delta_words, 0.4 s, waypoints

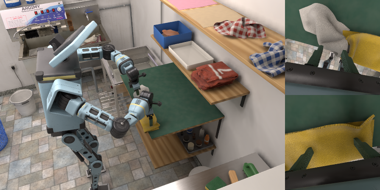R -21 1188 1173, 1 100 1, 30 0 -95, 110. L -102 1104 1390, 6 96 27, 31 24 -92, 50. Base. Camera 2092, -3 64 77, 100 5 0

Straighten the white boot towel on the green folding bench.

R left 4 down 2 near 3 tipaway 0 L right 1 up 1 B500500500
